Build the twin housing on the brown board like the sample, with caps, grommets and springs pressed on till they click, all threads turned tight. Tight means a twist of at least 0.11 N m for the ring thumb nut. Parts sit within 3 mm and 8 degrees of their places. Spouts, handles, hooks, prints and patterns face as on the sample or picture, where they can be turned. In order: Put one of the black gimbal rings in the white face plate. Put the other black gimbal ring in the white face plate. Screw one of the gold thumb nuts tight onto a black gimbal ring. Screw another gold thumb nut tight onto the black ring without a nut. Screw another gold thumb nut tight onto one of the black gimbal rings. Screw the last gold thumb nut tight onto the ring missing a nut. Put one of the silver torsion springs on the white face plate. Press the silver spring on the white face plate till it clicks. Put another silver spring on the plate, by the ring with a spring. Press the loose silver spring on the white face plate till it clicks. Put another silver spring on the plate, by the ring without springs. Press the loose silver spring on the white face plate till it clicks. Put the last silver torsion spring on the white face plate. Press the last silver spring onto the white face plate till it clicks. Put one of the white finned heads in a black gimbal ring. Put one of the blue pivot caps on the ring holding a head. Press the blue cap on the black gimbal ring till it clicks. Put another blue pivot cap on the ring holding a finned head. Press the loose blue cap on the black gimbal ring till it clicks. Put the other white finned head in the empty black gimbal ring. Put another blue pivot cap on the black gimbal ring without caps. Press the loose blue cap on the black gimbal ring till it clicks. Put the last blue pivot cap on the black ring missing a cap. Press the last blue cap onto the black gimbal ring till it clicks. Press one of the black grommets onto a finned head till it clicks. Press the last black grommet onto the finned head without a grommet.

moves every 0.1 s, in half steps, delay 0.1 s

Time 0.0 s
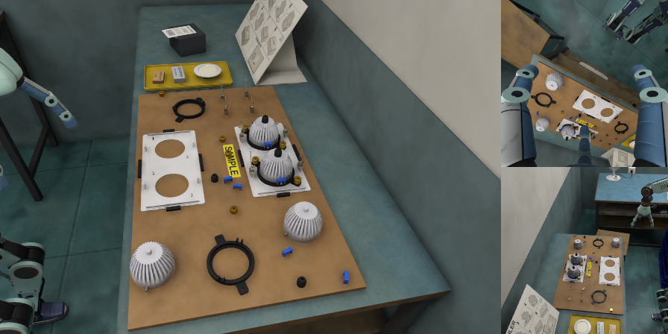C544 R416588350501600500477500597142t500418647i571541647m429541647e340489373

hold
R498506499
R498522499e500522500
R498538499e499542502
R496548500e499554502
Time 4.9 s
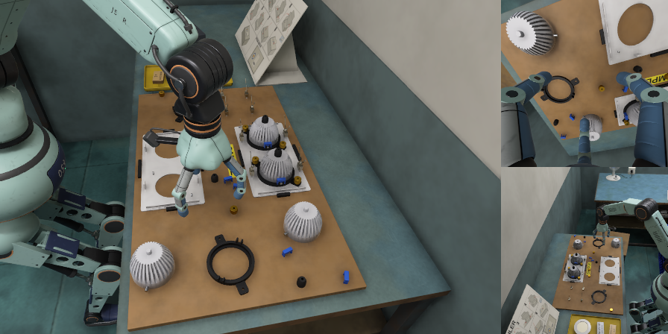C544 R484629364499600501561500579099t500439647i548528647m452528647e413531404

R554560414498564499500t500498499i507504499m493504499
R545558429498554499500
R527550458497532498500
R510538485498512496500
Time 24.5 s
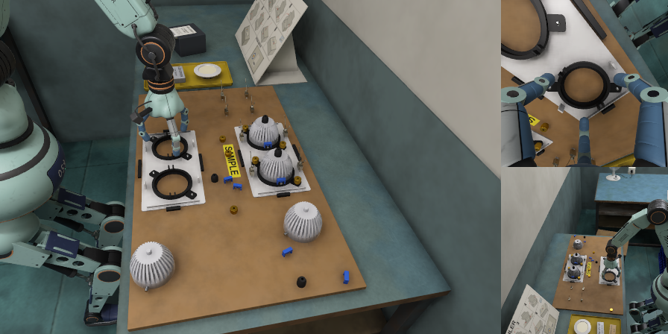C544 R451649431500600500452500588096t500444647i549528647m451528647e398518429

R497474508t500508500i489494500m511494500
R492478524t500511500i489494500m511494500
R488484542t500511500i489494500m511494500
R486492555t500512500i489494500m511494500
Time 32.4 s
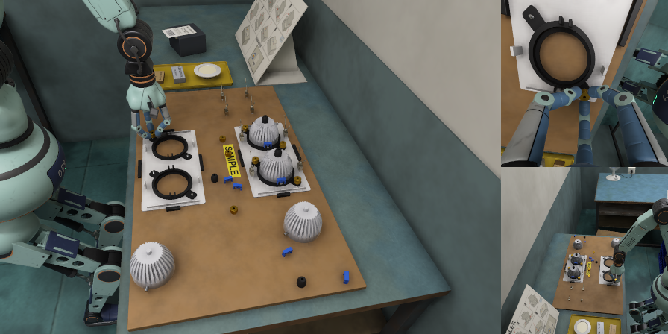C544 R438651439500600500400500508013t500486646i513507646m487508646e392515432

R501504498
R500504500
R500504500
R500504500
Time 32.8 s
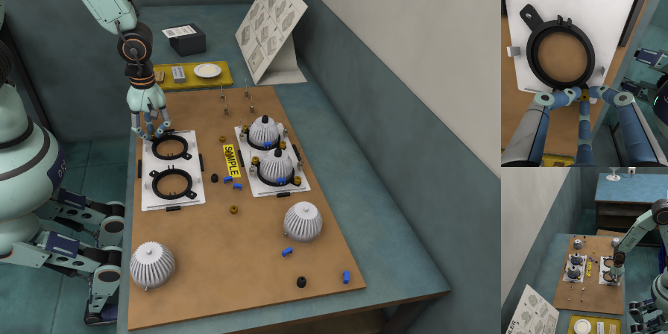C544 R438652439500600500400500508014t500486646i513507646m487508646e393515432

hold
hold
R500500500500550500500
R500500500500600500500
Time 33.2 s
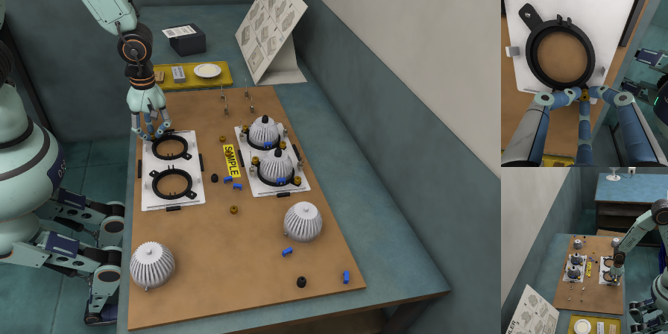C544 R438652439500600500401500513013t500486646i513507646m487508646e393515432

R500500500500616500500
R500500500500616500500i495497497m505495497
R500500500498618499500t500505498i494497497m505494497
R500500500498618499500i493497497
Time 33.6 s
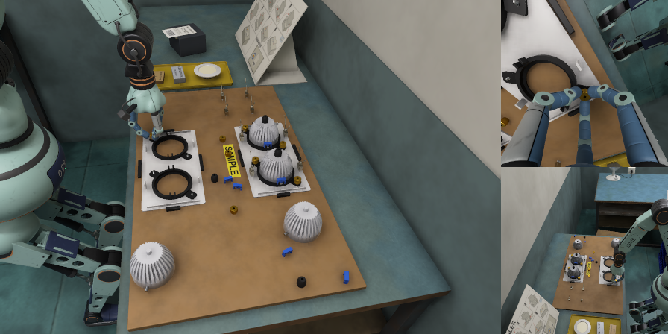C544 R438652439500600500446500584013t500486646i514507646m487508646e393515432

R500500500500618500500
R500500500500618500500
R502500501500616500500
R502500501500618500500
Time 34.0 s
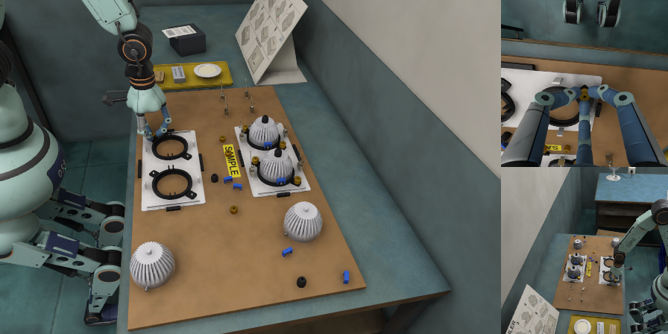C544 R438652439500600500542500591013t500486647i513507646m487507646e393516432

R500500500500620500500
R500500500500618500500
R500500500500618500500
R503500499500618500500
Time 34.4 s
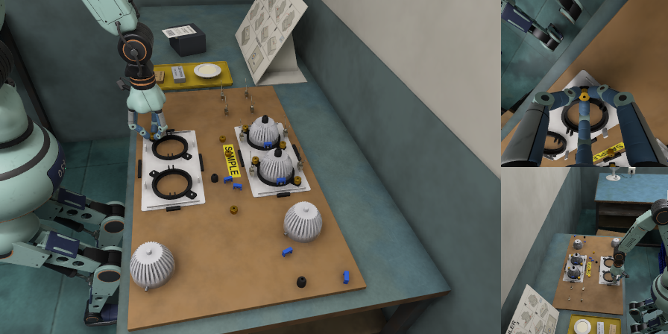C544 R438652439500600500597500524013t500486647i513507646m487507646e393516432

R503500499500618500500
R500500500498616499500
R500500500498618499500
R500500500500618500500
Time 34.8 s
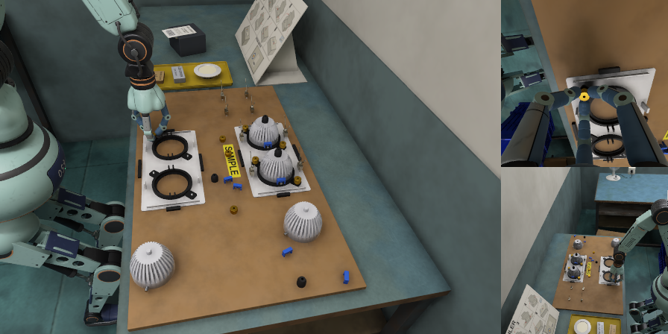C544 R438652439500600500586500448013t500485647i513507646m487507646e393516432

R501500498500618500500
R500500500500618500500
R500500500498618499500
R500500500498618499500
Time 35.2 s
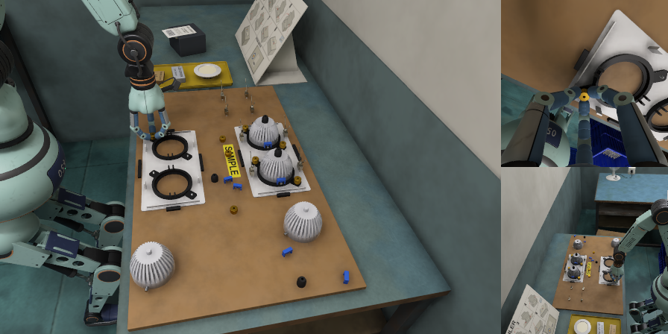C544 R438652439500600500513500401013t500485647i513507646m487507646e393516432

R500500500500618500500
R500500500500618500500
R500500500498618499500
R500500500498608499500
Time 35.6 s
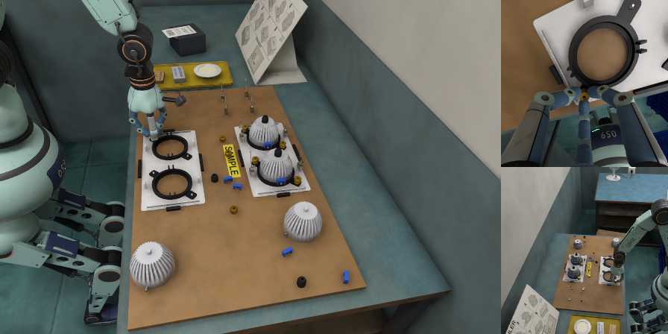C544 R438652439500600500423500436013t500486647i512507646m487507646e393515432

R500500500500570500500
hold
hold
R500500500500500500500
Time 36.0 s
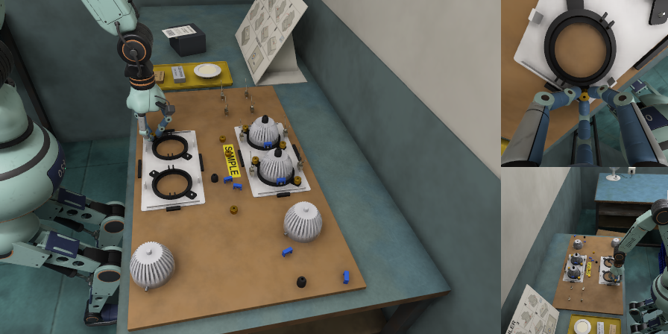C544 R438652439500600500407500462015t500485647i513508646m486508647e393515432

Rt500505498i496498498m504496498
Rt500502499i499499499m501499499
Rt500499500i501501500m499501500
Rt500497500i503502500m497502500
Rt500496500i503502500
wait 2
Rt500499500
R500498500
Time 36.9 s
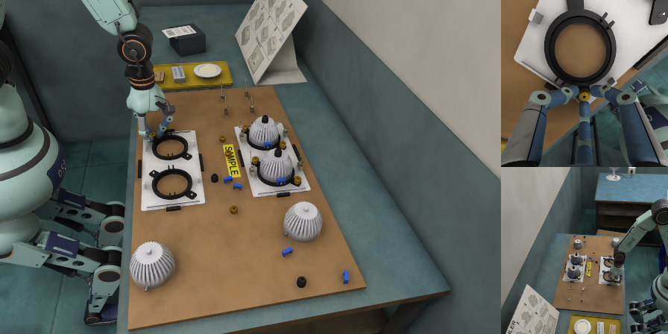C544 R438652439500600500407500462021t500481647i516509646m484509647e393515432

R500486500
R500476500
R500480500
hold
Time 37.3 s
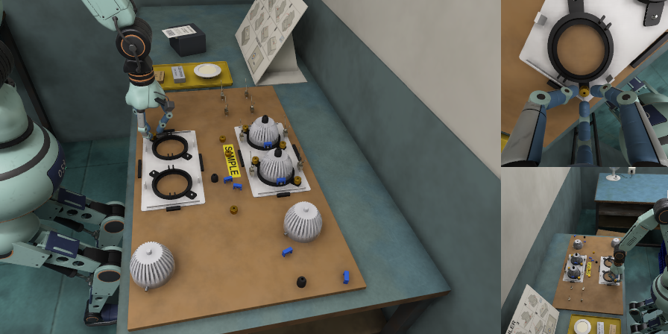C544 R438649439501600500407501462022t500481647i516509646m484509647e391514431

hold
hold
hold
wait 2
R502502501500450500500t500505500i496498500m504498500
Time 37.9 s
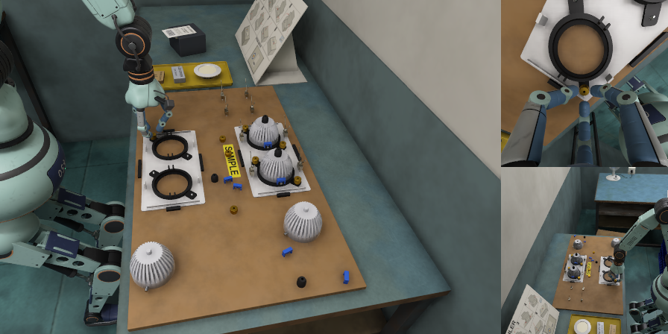C544 R438649439500600500407500462022t500481647i516509646m484509647e390514431

R502502501500402500500
R502500501500386500500t500505500i496498500m504498500
R500500500500382500500t500505500i496498500m505497500
R500500500502382501500t500505500i496498500
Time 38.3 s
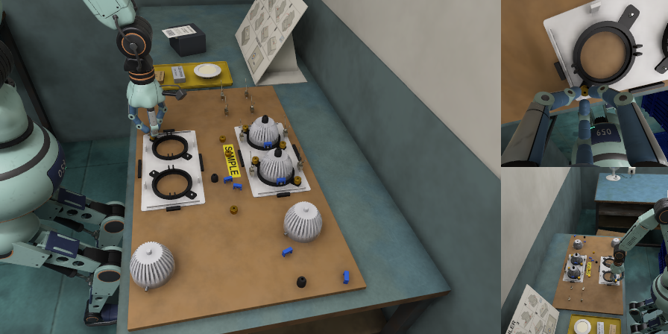C544 R438649439500600500454500411013t500486647i513508646m487507647e390514431

R500500500502382501500t500505500i496498500m505497500
R501500498500382500500t500505500i496497500m505497500
R500500500500384500500t500505500i496497500m505497500
R500500500500382500500t500505500i496497500m505497500
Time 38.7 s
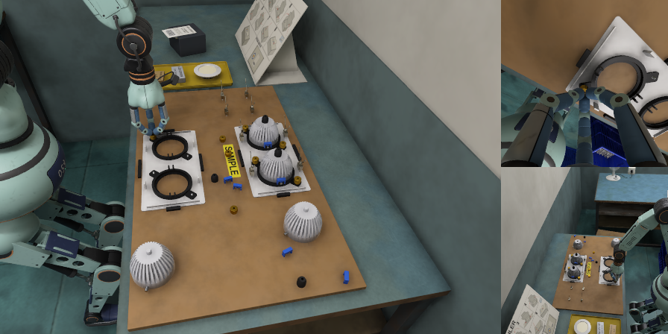C544 R438649439500600500540500408002t500492647i509505647m492504647e390514431

R500500500502382501500i495497499
R500500500502382501500t500505497i494497497m507496496
R500500500500382500500t500506497m507496496
R500500500500382500500
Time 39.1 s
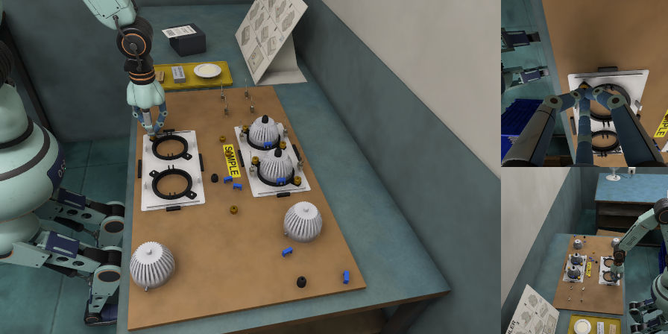C544 R438649439500600500597500474000t500493648i507504647m494504648e390514431

R500500500500380500500t500506497i494496497m507495496
R500500500502380501500
R500500500502382501500
R500500500500382500500m507496496
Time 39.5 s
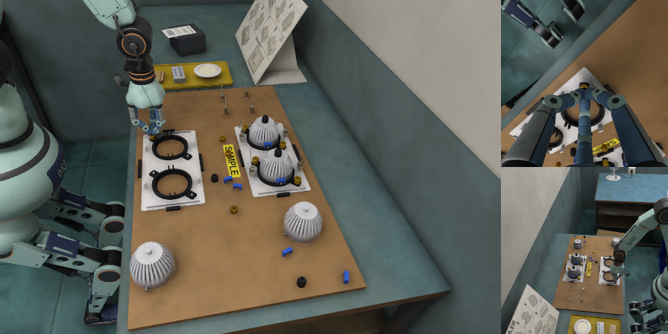C544 R438649439500600500580500560000t500493647i507504647m494504648e390514431

R500500500500382500500
R500500500500382500500t500505497
R500500500500380500500
R500500500500382500500
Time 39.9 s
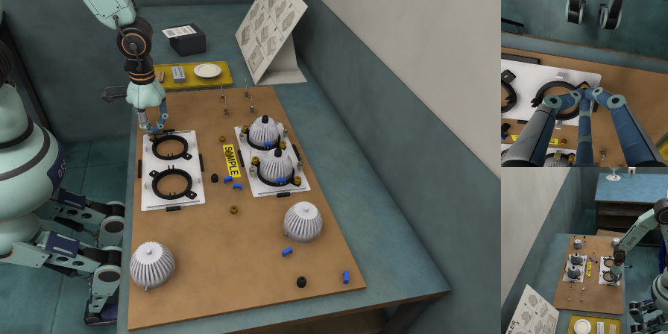C544 R438649439500600500493500600000t500493647i507504647m494504648e390514431

R500500500502382501500
R500500500502382501500
R500502500500390500500m506497496
R500510500500430500500i494497497
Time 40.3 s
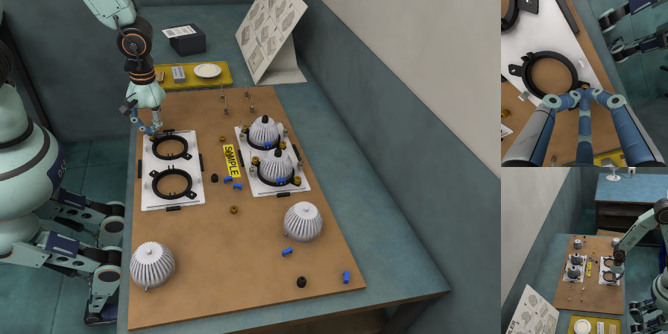C544 R438649439500600500425500566000t500493647i507504647m494504648e390514431

R500518500500484500500
R500516500500546500500t500505498m506497497
R500516500500594500500t500510495i487493493m513493493
R500516500500616500500t500516491i480489487m520489487
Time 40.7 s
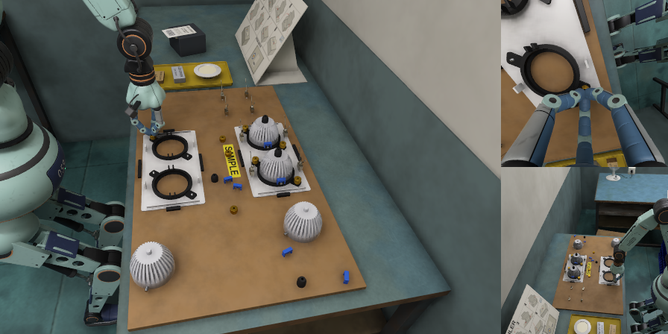C544 R438650439500600500435500576000t500493647i507504647m494504647e391515431

R500516500500622500500t500518489i478488484m522487484
R500514500499622502500
R500514500499622502500i479488485
R499514502499622502500t500516492i482490488m519488488
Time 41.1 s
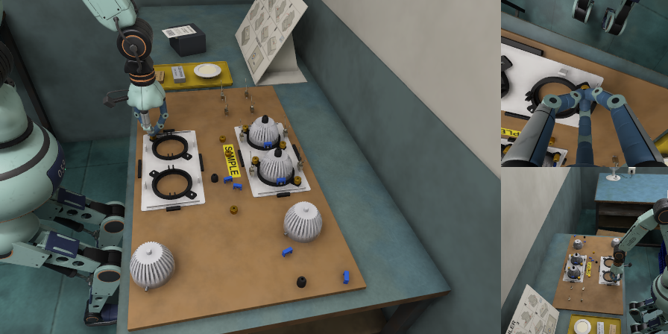C544 R438650439500600500508500600000t500494646i506503646m495504646e391515431

R499514502500622500500t500512495i487493492m514491492
R499514502500620500500t500508497i492496496m509494496
R499514502500620500500
R499516502500622500500
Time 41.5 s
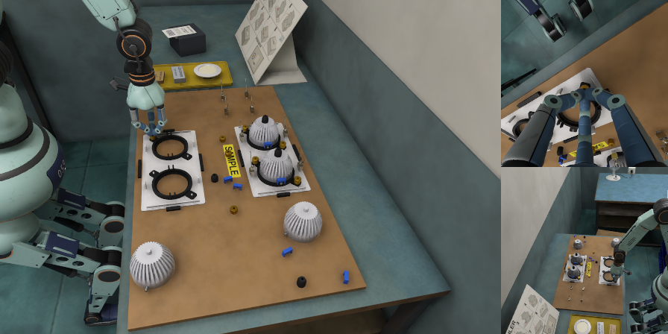C544 R438650439500600500583500556000t500494647i507504647m495504647e391515431

R501516503500622500500
R501516503500620500500
R501516503500620500500
R502516504500620500500
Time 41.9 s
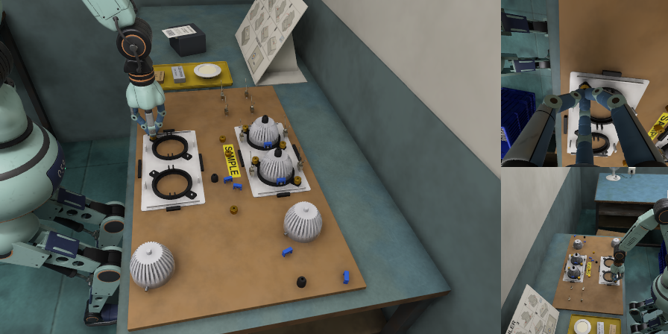C544 R438650439500600500591500459000t500494647i507504647m495504647e391515431

R503516502500622500500i491495495m509494495
R503516502500622500500t500509496i490494494m511493494
R503516502500620500500t500510495i489494493m512493493
R503516502498622499500i488493492m513492492
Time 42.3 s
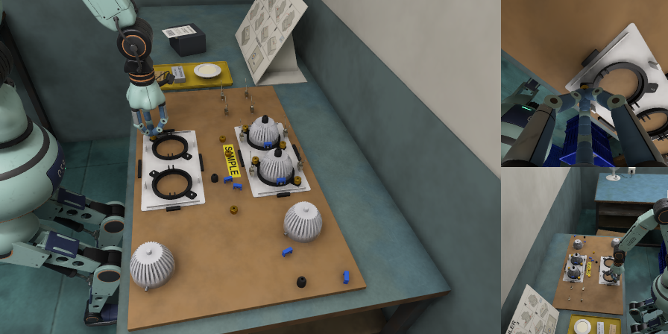C544 R438650439499600500536500407000t500494647i506504647m495504647e391515431

R503516502498622499500t500511494i486492492m514491491
R503516499499620497500t500512494i485491491m515490491
R503516499498620499500t500513493i484491490m516490490
R503516499498620499500t500514493m517489489
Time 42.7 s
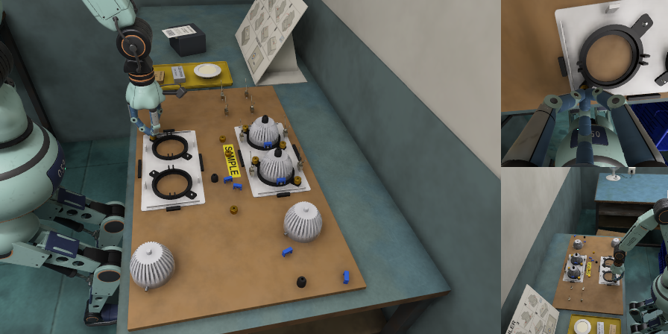C544 R438650439500600500449500414000t500494647i506504647m495504647e391515431

R503516499500612500500t500515492i482490488m518489488
R503516499500572500500t500515491i482489487m519488487
Rt500516491i481488487m520487486
Rt500517490i480488485m521486485
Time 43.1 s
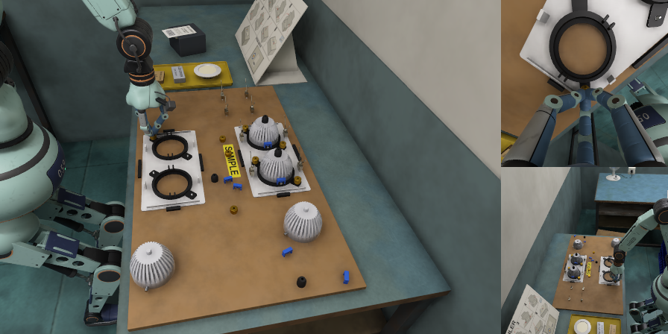C544 R438650439500600500408500461000t500495647i506504647m495504647e391515431

Ri479487485m522486484
R501514498
R502504497t500515492i482489488m518488487
R502496497500494500500t500510495i487492493m513491492
R501494498500452500500i488493493
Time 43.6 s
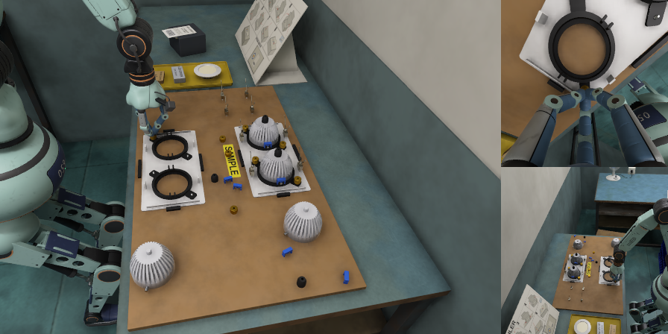C544 R438650439500600500408500461000t500495647i506504647m495504647e391515431

R500496500500408500500t500511494i487492492
R499500502500386500500t500511494
R500500500500382500500i486492491m514490491
R500500500500382500500t500512493i485491490m515490490
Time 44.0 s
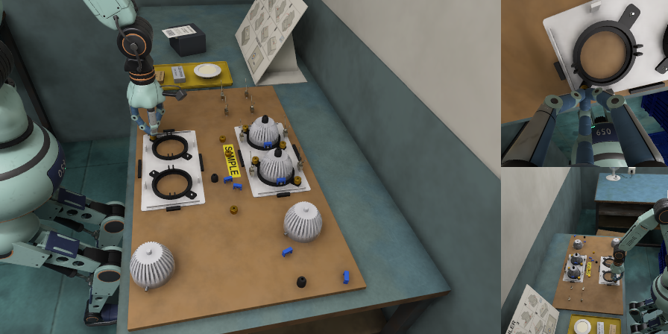C544 R438649439500600500454500411000t500494647i506504647m495504648e390514431

R500500500502382501500t500513493m516489489
R500500500502382501500t500511494i487492492m514491491
R500500500500382500500t500505497i494497496m506496496
R500500500500382500500t500504498i496498497m505496497
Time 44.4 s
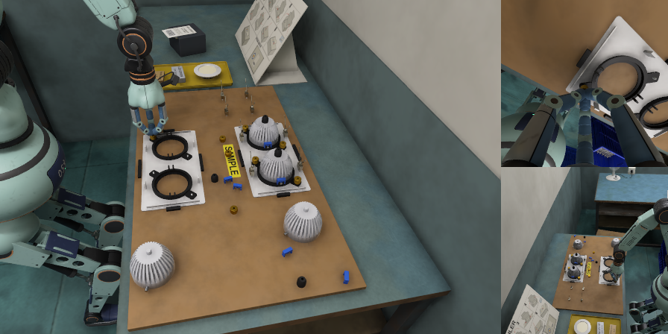C544 R438649439500600500540500409000t500494647i506504647m495504648e390514431

R500500500502382501500i495498497
R500500500502382501500
R500500500502382501500t500504497i494497497
R500500500502382501500m506496496
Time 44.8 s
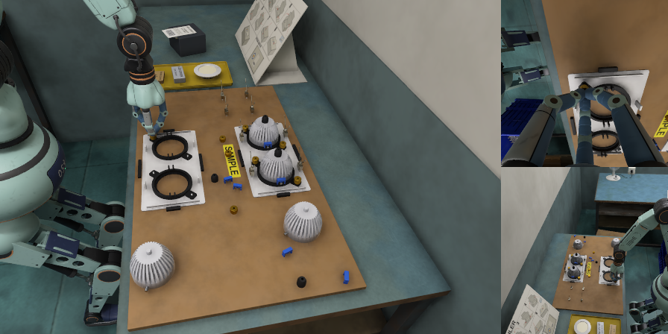C544 R438649439500600500597500474000t500494647i507505647m494505648e390514431

R501502498500382500500
R500502500500380500500
R500500500502382501500m506497497
R500500500502380501500
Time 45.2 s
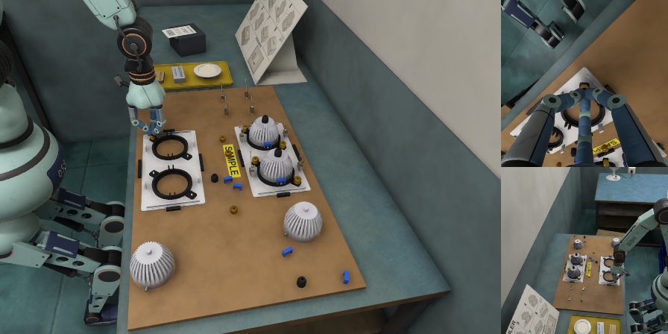C544 R438649439500600500580500560000t500493647i507504647m494504647e391514431

R500500500500382500500
R500500500500380500500
R500500500500380500500i495497497
R500500500502382501500
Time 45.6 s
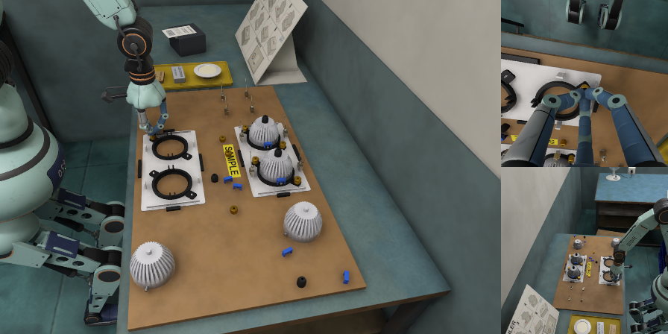C544 R438649439500600500504500600000t500493647i507504647m494505647e390514431

R500500500502382501500
R500500500500382500500
R500502500501388498500
R500510500500430500500t500504498m505497497
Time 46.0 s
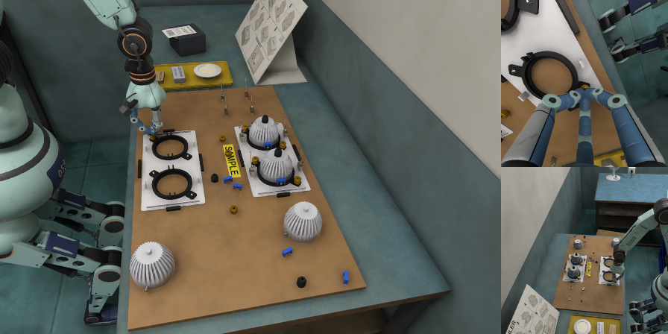C544 R438649439500600500419500559000t500493647i507504647m494505647e391514431

R500518500500484500500
R500514500500546500500
R500514500500594500500t500507497i491496496m508495496
R500514500499616502500
